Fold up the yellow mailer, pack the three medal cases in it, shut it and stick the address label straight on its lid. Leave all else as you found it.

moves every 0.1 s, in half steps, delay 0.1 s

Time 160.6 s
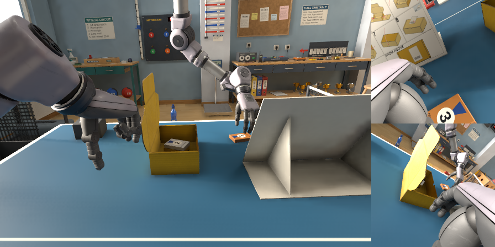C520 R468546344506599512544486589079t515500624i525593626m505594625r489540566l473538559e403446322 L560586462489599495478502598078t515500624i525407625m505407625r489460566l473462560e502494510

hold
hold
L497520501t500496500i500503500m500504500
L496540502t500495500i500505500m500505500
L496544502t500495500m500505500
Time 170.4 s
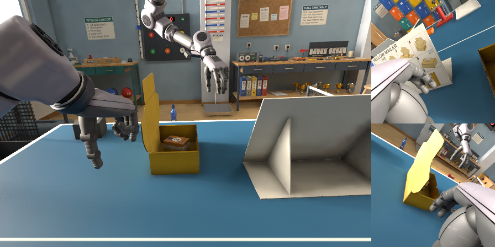C520 R465546346505599513538486591079t515500624i525593626m505594625r489540566l473538559e402446320 L528545467504599490459511591079t515500625i525407625m505406626r489460566l473463559e463469542

B444493555
B449493549
B460495539
B473497526
B488499512
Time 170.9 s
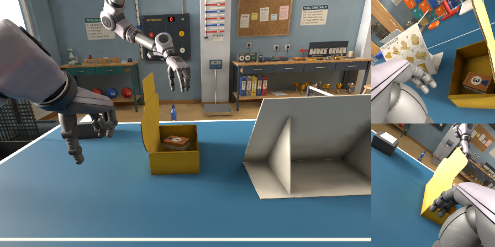C520 R453546351503599513521486597079t515500624i525593626m505594625r489540566l473538559e396446314 L492545482506599491443511582079t515500625i525407625m505406626r489460566l473463559e415469543

hold
hold
hold
hold
hold
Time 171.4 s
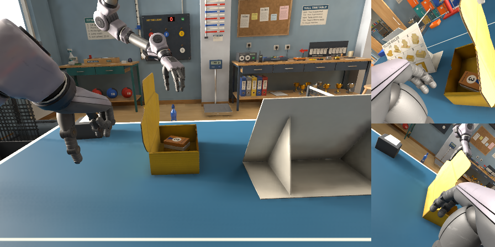C520 R452546351503599513519486597079t515500624i525593626m505594625r489540566l473538559e396446313 L489545483506599491441511580079t515500625i525407625m505406626r489460566l473463559e410469542

hold
R500504500 L500504500
R500516500e500516500 L500516500e500516500
R500526500e501526498 L500526500e501528503
R500526500e502524497 L500526500e501528503
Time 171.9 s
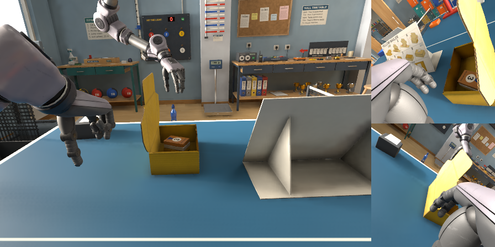C520 R452549351503599514519486597079t515500624i525593626m505594625r489540566l473538559e395448314 L489548483506599491441511580079t515500625i525407625m505406626r489460566l473463559e410470542

R500514500e501512498 L500514500e501514503
hold
hold
R529498522500512500500t500501500m500499500 L488500497500494500500i500501500m500501500
R557498544500524500500t500504500i500496500m500496500 L475502494500488500500t500496500i500505500m500504500
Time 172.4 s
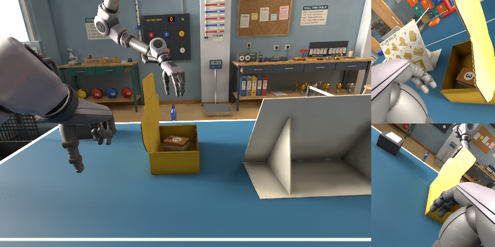C520 R453551352503599513520486597079t515500624i525593626m505594625r489540566l473538559e396451313 L489550483506599491441511580079t515500625i525407625m505406626r489460566l473463559e410474542

R568500553498530499500t500508500i499493500m500492500 L470502496500488500500t500493500i499508500m500508500
R569500552497530501500t500510500i499490500m500490500 L471500494500488500500t500490500i499510500m500510500
R571498553497530501500t500511500i499490500m500489500 L469500493501486498500t500489500i499510500m500510500
R570498554500530500500t500511500i499490500m500489500 L469502493501486498500t500490500i499510500m500510500
R570498554500530500500t500510500i499490500m500489500 L469502493500486500500t500490500i499510500m500511500
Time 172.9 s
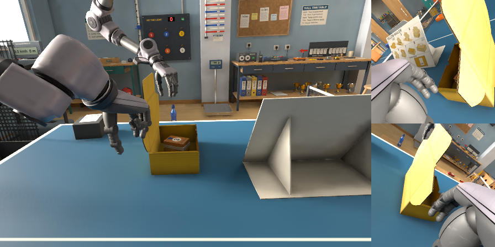C520 R471551366506599510545488588053t515513624i524581626m505580625r489540566l473538559e394465323 L481551481508599493432511572054t515488625i524420625m505419626r489460566l473463559e402470539

R565498551498530499500t500509500i500495500m500495500 L471500494500488500500t500490500i500505500m500506500
R543498545498528499500t500502500i499495500m500496500 L475500492500490500500t500497500i500505500m500505500
R513498536500528500500t500503500 L478502489500490500500t500497500
R479500527500528500500t500504499i500496499m500496499 L482502484498492499500t501498499m500503499
R455502520500526500500t500501500i500499500m500499500 L485502482498494499500t501490498i500505499m500506498r500499498l500500499
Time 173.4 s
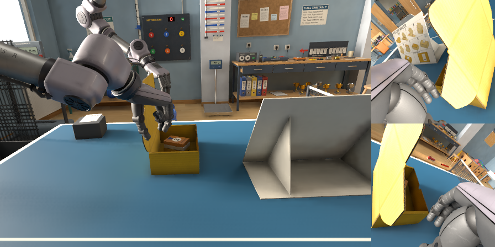C520 R482551377508599508567489573035t515522625i523572626m505571625r489540566l473538559e393477336 L474551479509599494425511565035t515479625i523429625m505429626r489460566l473463559e394466533

R446502519500524500500t500501500 L488502481500496500500t500499500i500501500m500501500r500499500l500500501
R453500523500520500500t500499500 L494502480500496500500i500499500m500498500r500500501l500500501
R468502530500516500500 L498500480m500497501
R481502535500510500500 L498500480
R492502540 L500500481
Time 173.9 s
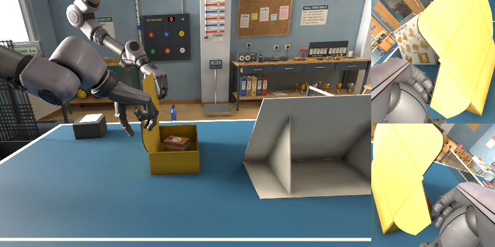C520 R471551384509599505580489559033t515523624i523571626m505570625r489540566l473538559e381471344 L472551474510599494422512562032t515477624i523430625m505429625r489460566l473463560e388467524

R499502537 L501502482
R501502522 L501502487
hold
hold
hold
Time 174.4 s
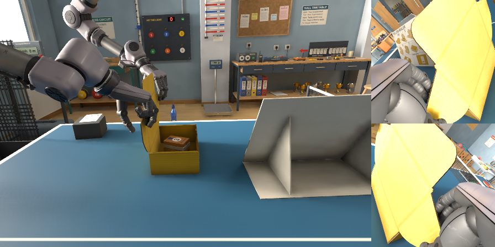C520 R470552390509599505580489559033t515523624i523571626m505570625r489540566l473538559e378473354 L472552470510599494423512562033t515477624i523430625m505429625r489460566l473463560e386468518

R500500500t500501500i500497500m500498500 Lt500497500i500501500m500502500
Rt500504500i499494500m500495500 Lt500494500i500504500m500505500
Ri499494500m500495500 Li500504500m500505500
Rt500504501i500498500m500495500 Lt500495500i500504500m500505500
Rt500504500m500495500 Lt500496500i500504500m500505500
Rt500504500m500495500 Lt500496500i500504500m500505500
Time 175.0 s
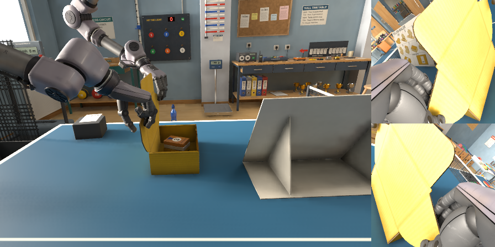C520 R470552390509599506580489559024t515527625i522567626m505564625r489540566l473538559e378473354 L472552470510599493423512562021t515471624i522434625m505435626r489460566l473463560e387468518

Rt500505500m500495500 Lt500496500i500505500m500506500
Rt500504500m500494500 Lt500496500i500505500m500506500
Rt500505500m500494500 Lt500496500i500501500m500506500
Rt500505500m500494500 Lt500495500i500499500m500506500
Rt500505500m500494500 Lt500499500m500506500
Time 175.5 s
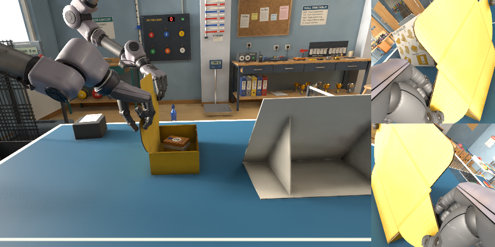C520 R470552390509599506580489559012t515534625i522567626m505555626r489540566l473538559e378473354 L472552470510599493423512562008t515465625i522438626m505445626r489460566l473463560e387468518

Rt500505500 Lt501495498i500505498m500502498r500500499l500500499
Rt500505500 Lt501490496i499509498m500503497r500500497l500500497
Rt500505500m500499499 Lt502485494i499511497m500504496
Rt500504498i500496499m500496498 Lt501487495r500500497l500500497
Rt501509496i499493498m500493496r500500498l500500498 Li499510496r500500497
